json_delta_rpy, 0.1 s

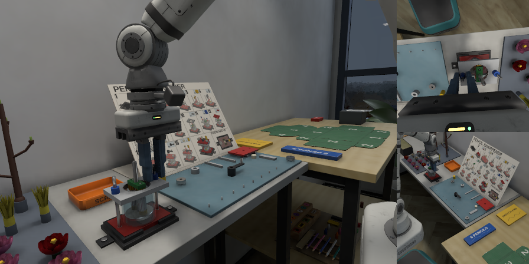R 501 168 91, 0 0 -100, 18 98 0, 17. Camera 184 458 245, 57 -80 -19, -82 -58 -5

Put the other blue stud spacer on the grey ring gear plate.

{"arm": {"grip": 0.25}}
